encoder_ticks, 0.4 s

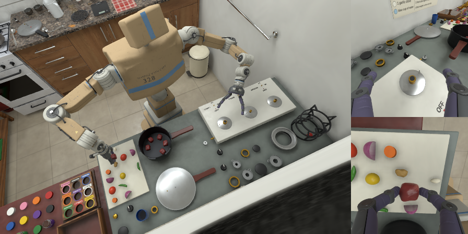R joints 103 81 -114 110 -77 -3 -50, 281 -491 894, 1 0 -100, -98 18 -1, 33, tips 0 -25 145, 0 24 146. L joints 29 57 -19 100 -59 6 144, 472 271 985, 49 -69 -53, -82 -58 0, 126, tips 0 75 146, 0 -74 147. Torso joints 528. Base. Camera 798 -250 1970, -43 19 -88, 54 84 -8
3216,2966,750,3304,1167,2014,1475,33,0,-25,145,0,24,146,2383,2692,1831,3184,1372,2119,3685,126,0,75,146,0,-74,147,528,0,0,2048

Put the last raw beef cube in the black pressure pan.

3298,2799,704,3421,1176,2061,1517,18,0,-16,143,0,11,143,2382,2693,1833,3187,1372,2120,3687,126,0,75,146,0,-74,147,527,0,0,2048
